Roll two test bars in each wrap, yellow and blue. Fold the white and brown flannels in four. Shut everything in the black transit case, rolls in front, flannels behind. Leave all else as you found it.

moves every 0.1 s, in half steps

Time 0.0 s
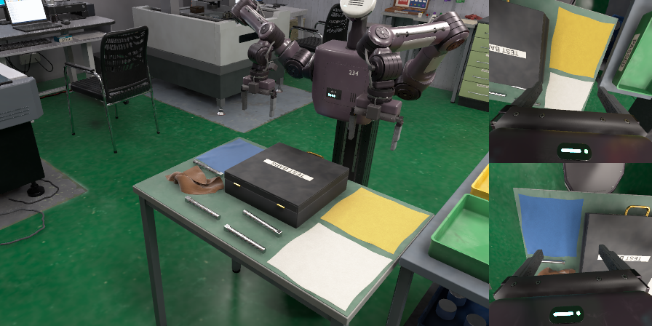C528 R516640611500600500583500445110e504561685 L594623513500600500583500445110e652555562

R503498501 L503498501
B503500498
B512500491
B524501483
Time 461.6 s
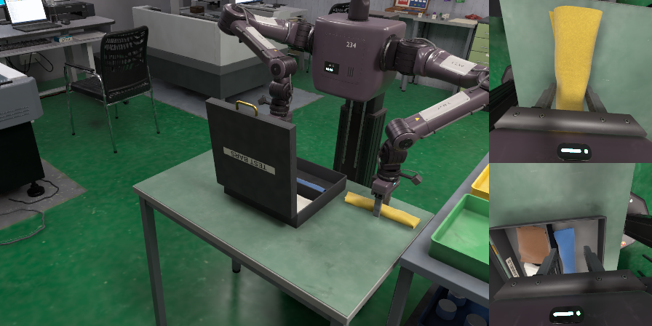C528 R531665591496600496566505575052e491562643 L618694531500600500435500424056e680584530

R434498561503500497500e474496584
R432496564e479498591 L501498502500500500492
R430496564502502499500e485502591
R430498564504502499500 L501498502500500500492
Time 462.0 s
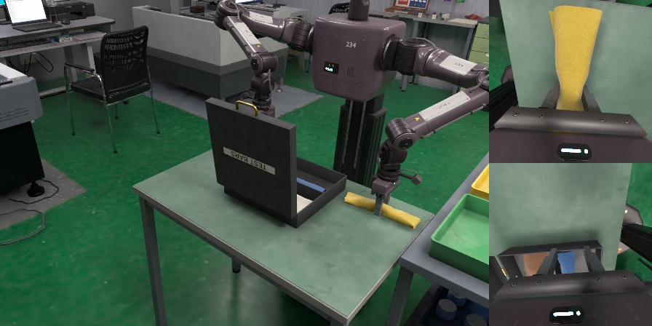C528 R516665604498600498566503575052e486561663 L618694531500600500435500424041e680584530

R435498561e490526594
R438498556502500499500e496532585
R447500551502500499500e502522566
R457498541502500499500e505512549 L501500502500500500492
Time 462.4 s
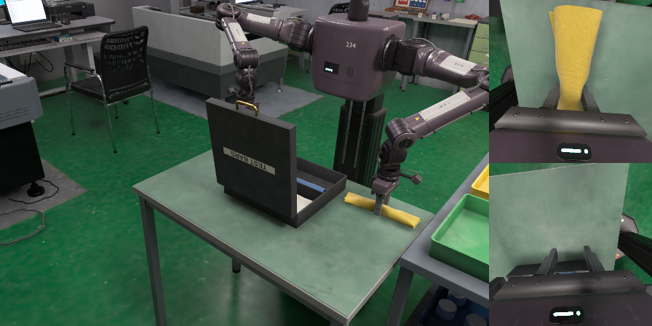C528 R503665616500600499566501575052e486567682 L618694531500600500435500424039e680584530

R469498529e504506532 L501500502
R481498519
hold
hold
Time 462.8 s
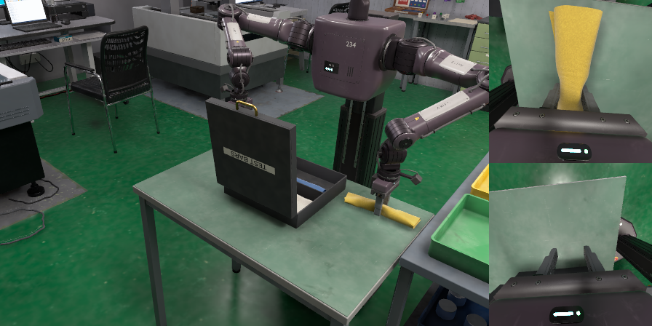C528 R498665620500600500566500575052e487568688 L618694531500600500435500424039e680584530

R501500502
hold
hold
L501498502
L501496502
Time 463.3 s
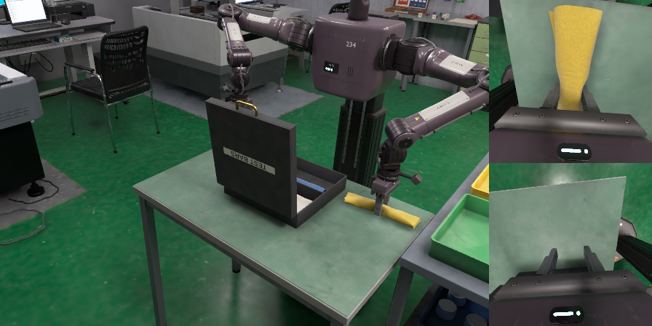C528 R498665621500600500566500575052e487568688 L618694531500600500435500424039e680584530

L501492502
L501488502502500499500
L501488502
R501498502 L501486502501500497500
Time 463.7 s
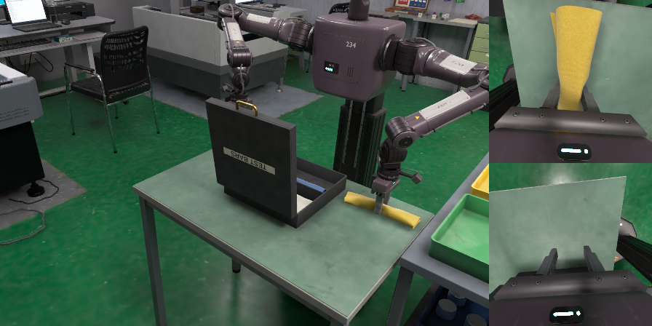C528 R498665620500600500566500575052e487568688 L618693531501600501435501424039e680584530

L503482503
L501482504501500497500
L504476505503500497500
L504474507505500496500
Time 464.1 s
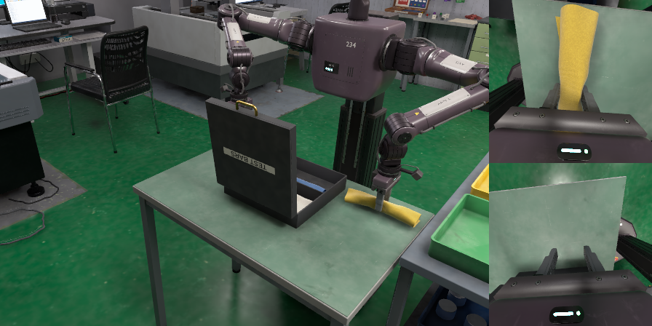C528 R498665620500600500566500575052e487568688 L619689532503600503435505424039e681583530

L507472508506500494500
L508470512508500493500
L509466516508500493500
L512466517508500491500
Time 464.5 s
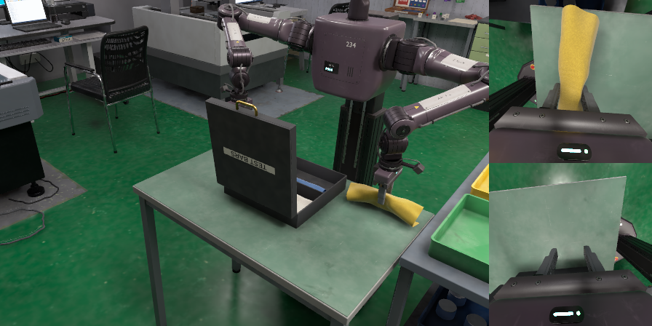C528 R498665620500600500566500575052e487568688 L620683534508599510436513424039e681582530

L511466515508500491500
L511468515510500491500
L511470515508500493500
L509474514506500494500
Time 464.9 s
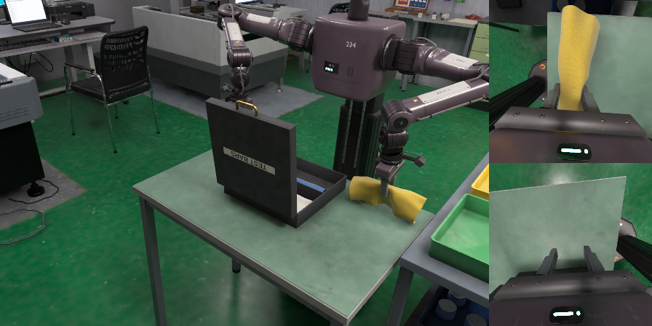C528 R498665620500600500566500575052e487568688 L623677537514598516437521425039e680581530

L507480510504500494500
L504486507503500497500
hold
hold
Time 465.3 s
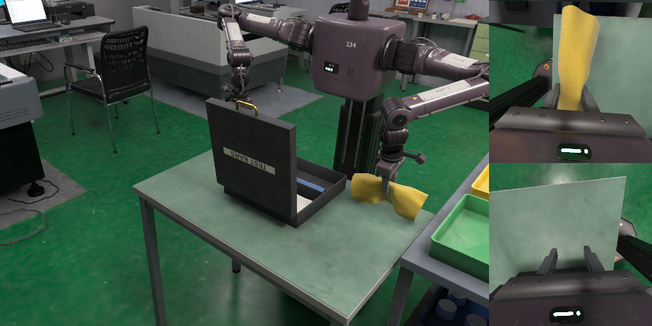C528 R498665620500600500566500575052e487568688 L623676538516597518437524426039e680580530

hold
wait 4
L505494509501500497500
L509492516503500497500
L511492520505500496500
